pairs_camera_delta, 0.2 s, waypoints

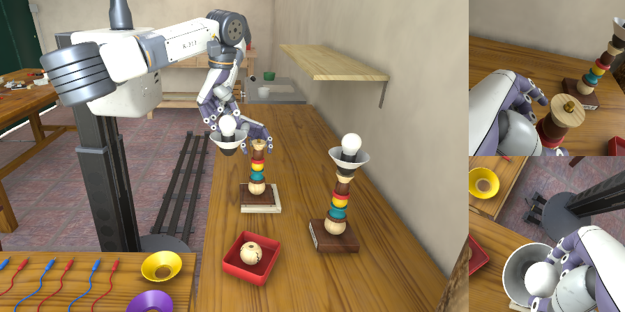R -18 -82 759, 49 81 32, -86 38 34, 25, tips 15 19 124, 15 72 125, 7 45 63, -10 43 56, -22 42 51. L 73 -19 952, 11 88 -46, -98 3 -18, 40, tips 15 -9 124, 15 -85 126, 7 -43 74, -10 -40 66, -21 -39 59. Base. Camera 588, 1 -89 -45

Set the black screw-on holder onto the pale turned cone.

R: position x=+19 y=-14 z=+26 rotation rx=+0.0 ry=-5.0 rz=-2.5 grip=-15 thumb thumb_x=+1 thumb_y=+15 thumb_z=-3 index index_x=+2 index_y=-16 index_z=-4 middle middle_x=+0 middle_y=+0 middle_z=+0 ring ring_x=+0 ring_y=+0 ring_z=+0 little little_x=+1 little_y=-1 little_z=+0 | L: position x=-5 y=-21 z=+25 rotation rx=-0.1 ry=+0.0 rz=+0.0 grip=-1 thumb thumb_x=+0 thumb_y=+0 thumb_z=+0 index index_x=+0 index_y=+0 index_z=+0 middle middle_x=+0 middle_y=+0 middle_z=+0 ring ring_x=+0 ring_y=+0 ring_z=+0 little little_x=+0 little_y=+0 little_z=+0
